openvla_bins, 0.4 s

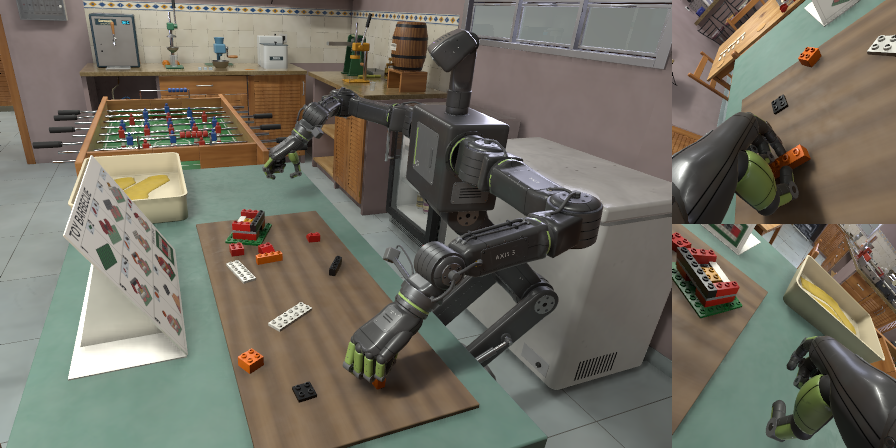R -166 -138 1468, -4 90 43, -96 8 -28, 27, tips 16 18 106, 17 76 108, 6 43 74, -10 40 66, -21 39 60. L 58 255 797, -5 90 43, 87 -17 47, 6, tips 17 -30 106, 18 -58 108, 6 -44 74, -10 -41 66, -21 -39 60. Base. Camera 581, 4 -91 -42

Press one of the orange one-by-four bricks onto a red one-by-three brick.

128 128 128 128 128 128 72 128 128 128 128 128 128 128 128 128 128 128 128 128 128 128 116 91 137 127 117 123 0 128 125 127 129 130 127 128 128 124 128 128 125 129 128 125 128 128 128
